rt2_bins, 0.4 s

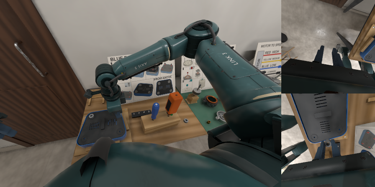R 369 -7 121, 0 0 -100, 100 -5 0, 20. L 399 402 145, 0 1 -100, -12 -99 -1, 27. Base. Head -19 46. Camera 106 -27 501, 66 -23 -72, -33 -94 0

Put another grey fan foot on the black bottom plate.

0 113 200 136 128 128 128 231 128 128 128 128 128 128 192 128 128 128 128 128
